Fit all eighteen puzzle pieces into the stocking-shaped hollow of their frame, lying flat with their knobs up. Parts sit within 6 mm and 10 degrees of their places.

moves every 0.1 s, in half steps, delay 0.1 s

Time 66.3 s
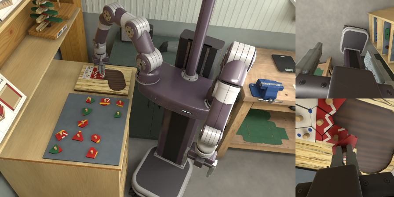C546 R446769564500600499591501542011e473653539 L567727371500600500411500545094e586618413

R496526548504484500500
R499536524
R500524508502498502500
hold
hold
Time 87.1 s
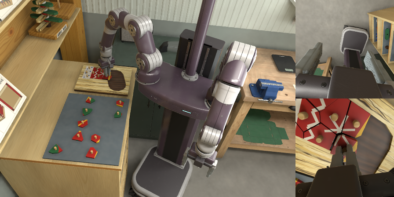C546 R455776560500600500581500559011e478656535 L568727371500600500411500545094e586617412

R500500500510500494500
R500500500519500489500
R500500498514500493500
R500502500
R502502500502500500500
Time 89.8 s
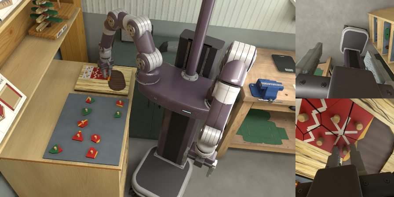C546 R454775560500600500581500559025e477654534 L568727371500600500411500545094e586617412

R483462445498498500500
R472478417
R465492396500498500500
R461498390500498500500
R463500390498496500500
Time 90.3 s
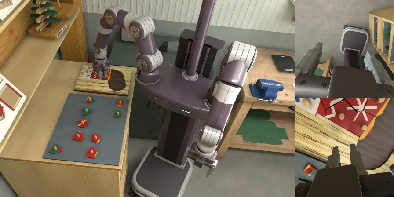C546 R447769540500600501580499560025e472648520 L568727371500600500411500545094e586617412

R465500388
R465498396
R470500409498498502500
R476504423
R483510445496498500500
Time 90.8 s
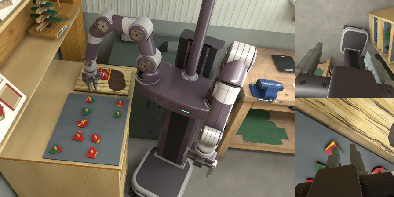C546 R438769513500600501579499562025e466647504 L568728371500600500411500545094e586617412

R490512467
R497506486
hold
hold
R502518500
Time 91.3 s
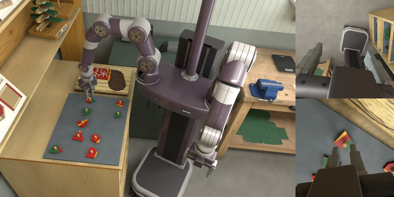C546 R435771507500600500578500562025e464649502 L567728371500600500411500545094e586617412

R500538500
R498540502
R498530502
R502514500
R504502500
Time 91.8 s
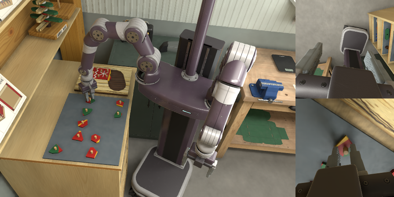C546 R435780507501600500578500562025e460656503 L567728371500600500411500545094e586617412

hold
hold
R502498500500500502475
hold
hold
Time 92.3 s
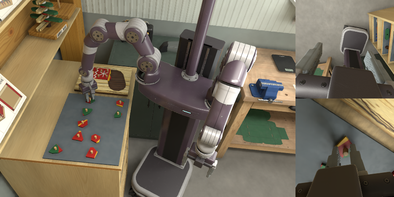C546 R435780507499600500578501562025e460656503 L567728371500600500411500545094e586617412

hold
hold
hold
hold
hold
R504478502
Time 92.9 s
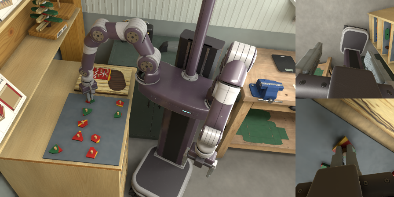C546 R435779507500600500578501562011e460656503 L568728371500600500411500545094e586617412

R506456506
R513448525502496500500
R526454549502492498500
R540472584500486498500
R551488612500482498500
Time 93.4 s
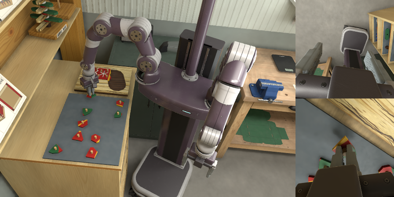C546 R439769515499600500575500566011e467647509 L568728371500600500411500545094e586617411

R556496625502480498500
R558500625502480498500
R558500625502482500500
R558498627504480500500
R558498623504480498500
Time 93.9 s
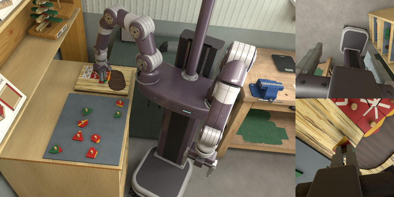C546 R453769548499600499562502578011e478648530 L568727371500600500411500545094e586617411

R556500621504482498500
R547506598502484498500
R535514572502488498500
R520528545
R509536522504496500500
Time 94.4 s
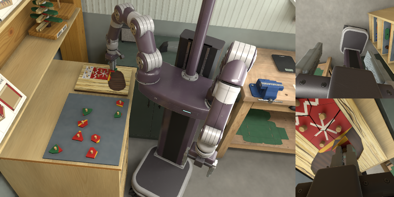C546 R465771574500600499550501586011e485655544 L568727371500600500411500545094e586617411

R504524508
hold
R502498498500500500500
hold
hold
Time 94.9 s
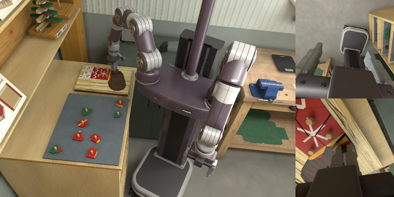C546 R465776576500600500549500587011e485658545 L568727371500600500411500545094e586617412

hold
R500504500
R500508500
R500508498
R502508498
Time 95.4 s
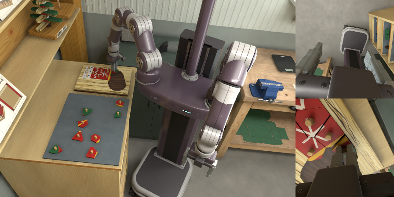C546 R465777576500600500549500587011e484659545 L568727371500600500411500545094e586617412

R500506500
R496504504
hold
R500500500
hold
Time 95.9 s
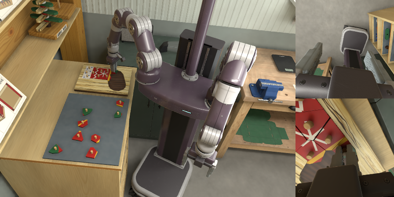C546 R464779576500600500549500587011e484660546 L568727371500600500411500545094e586617412

hold
R502500500500500500514
hold
hold
hold
R502488496
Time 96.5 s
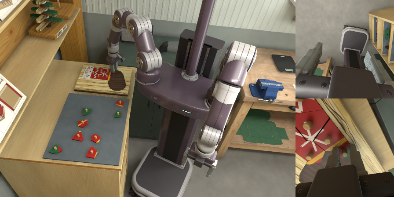C546 R464779576500600500549500587025e484661546 L568727371500600500411500545094e586617412

R502468496
R505456482500490500500
R508456458500474500500
R511466426500454500500
R517482391500432500500e505460440
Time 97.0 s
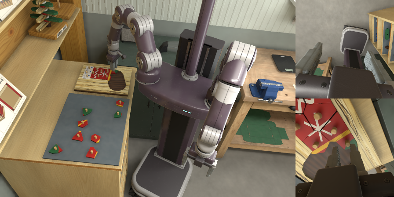C546 R465770570500600500537500593025e485650539 L568727371500600500411500545094e586617412

R522494371500418498500
R522498363500414498500
R522498365498414500500
R522500365498414500500
R522500367498414500500e498488420 Le498500500
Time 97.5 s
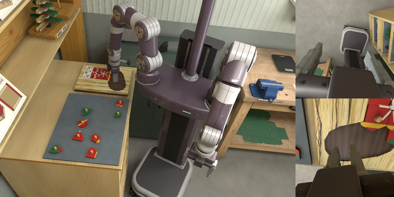C546 R471768535500600501461499592025e484642521 L568727371500600500411500545094e586617412

R522500367498414498500
R522500363498414498500e468492420 Le500502500
R522498363500414500500e450492412 Le500504500
R522500377500420500500e459498402
R517504395496430500500
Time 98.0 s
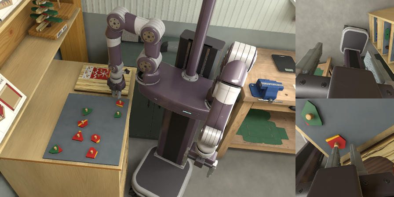C546 R477768499500600502407499536025e477640495 L568728371500600500411500545094e586617412

R514508417496444500500
R513510441496460500500
R508510466496478500500
R501504486496490502500
hold
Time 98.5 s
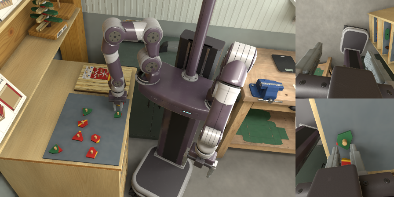C546 R480771482500600501400500498025e477643481 L568728371500600500411500545094e586617412

R500500502498500500500
R502500502
R502510500
R502530500
R500538500
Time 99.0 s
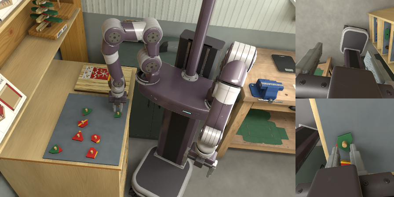C546 R480773482500600500400500497025e474646481 L568728371500600500411500545094e586617412

R498534500
R500522500
hold
hold
R502498502
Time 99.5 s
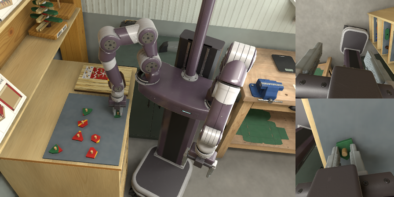C546 R480779482500600500400500497025e472652480 L568728371500600500411500545094e586617412

hold
R502500502500500500475
hold
hold
R500498500
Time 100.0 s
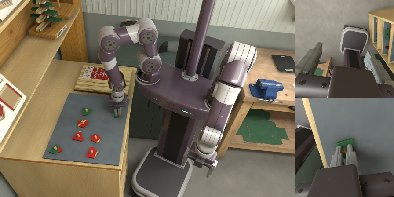C546 R480779482500600500400500497011e472652480 L568728371500600500411500545094e586617412

hold
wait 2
R502478502
R500458504500504500500
R489450520500516500500
R476454539500532500500
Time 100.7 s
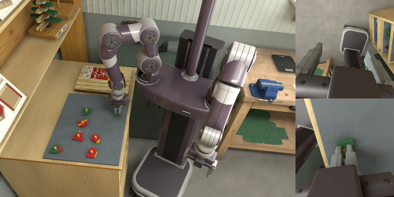C546 R479773482500600500400500500011e475644483 L568728371500600500411500545094e586617412

R463472572500554500500
R459490600500572500500
R483498613502578498500e491498602 Le500502500
R511498617502580498500e511500599
R529498615502582500500e533500598
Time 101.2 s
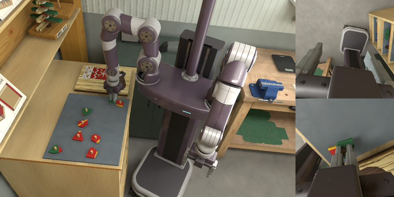C546 R472768506500600499417501555011e476641509 L567728371500600500411500545094e586618412

R537498612502578500500e534502594 Le500502500
R521498615502576500500
R503500618502578500500e541510556 Le500500500
R494500622500582500500e536514552
R494498622502580500500e521516559
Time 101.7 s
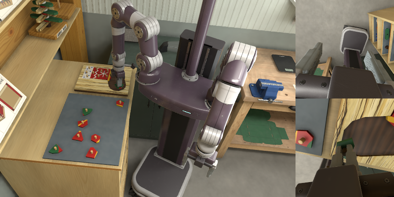C546 R476769538500600499478501597011e486643529 L568727371500600500411500545094e586618412

R496498622502580498500e517520555 Le500498502
R496500620502578500500
R497506600502564500500
R499512572502548500500
R500526542502528500500
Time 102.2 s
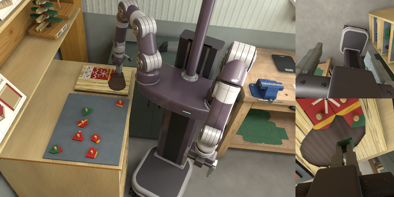C546 R474770567500600499542501591011e490649542 L568727371500600500411500545094e586618412

R501536520502514500500
R502524506502506500500
hold
R500500500
hold
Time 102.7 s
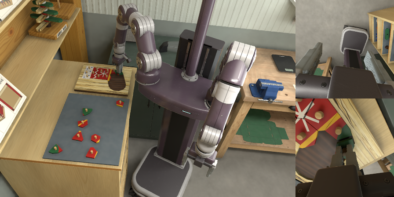C546 R474776571500600500552500586011e489654545 L568727371500600500411500545094e586618412

R502498498
R502498498
R500500498
R500504498
R500508498
R502508498
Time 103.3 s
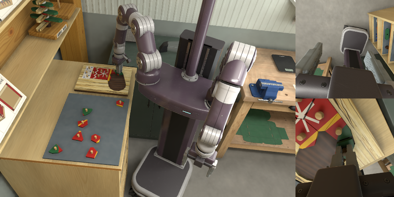C546 R474777571500600500552500586011e488655546 L568727371500600500411500545094e586618412

R504506502
R504506504
hold
R502502500
hold
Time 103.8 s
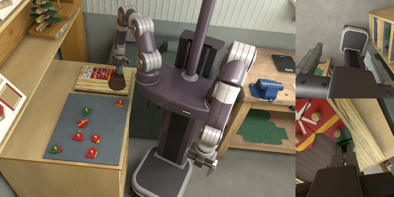C546 R474779572500600500552500586011e488657547 L568727371500600500411500545094e586618412

hold
hold
R502500500500500500514
hold
hold
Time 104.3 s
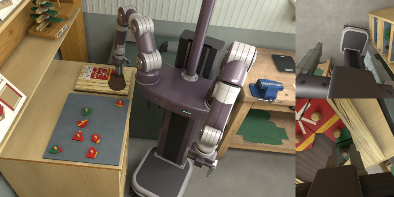C546 R474779572500600500552500586025e489657547 L568727371500600500411500545094e586618412

hold
R500488498
R500468496
R499456482
R496454460500498500500
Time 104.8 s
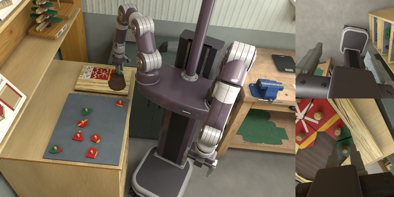C546 R474774571500600500552500586025e489652544 L568727371500600500411500545094e586618412

R491464428500494500500
R485482393500492500500
R480494375498490500500
R480498369498490500500
R482498371498490500500
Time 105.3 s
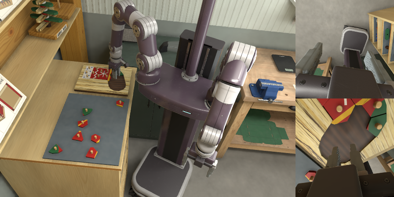C546 R470769543500600501545499589025e483643529 L568727371500600500411500545094e586618412

R482498371498490500500e470490421 Le500498500
R482500369498490502500e484496405 Le500498498
R482500367498490502500e495502398 Le500498498
R482498369498490500500e499502400 Le500498498
R480498371498490500500e492500404
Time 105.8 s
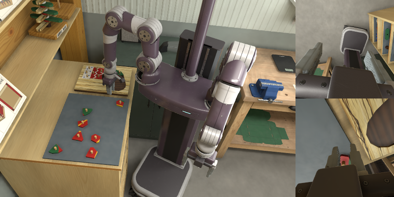C546 R465768508500600501536499593025e479642503 L568728371500600500411500545094e586617412

R480498371496492500500e486500407
R480500369496494500500e488500407
R480500369498492500500e500504408
R480498369498492500500e508506412
R480498367496492502500e506508418
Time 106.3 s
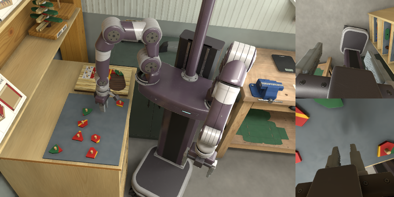C546 R459768473500600502528498596025e476643478 L567728371500600500411500545094e586617412

R480498367496490502500e498510418
R482500375496490500500e497514426
R485502393494492498500e501518444 Le500500500
R488506415496494500500
R493508440496496500500
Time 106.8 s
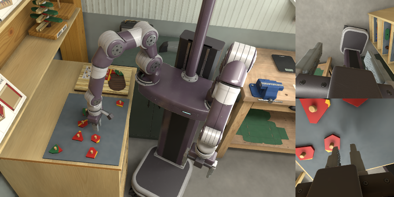C546 R455769443500600501521499598025e477647460 L568728371500600500411500545094e586617412

R498510464
R499504486
hold
hold
hold
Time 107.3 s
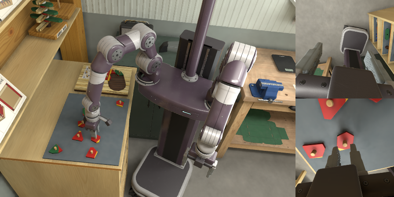C546 R454771438500600500520500598025e476649457 L568728371500600500411500545094e586617412

hold
R500520500
R500540502
R498538502
R500528500
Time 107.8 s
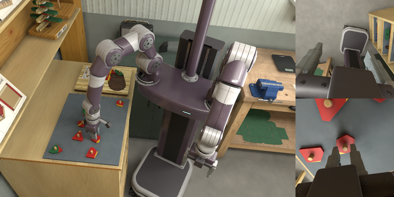C546 R454777438501600500520500598025e474654455 L568728371500600500411500545094e586617412

R502514500
R502504502
hold
hold
R502498502500500502475
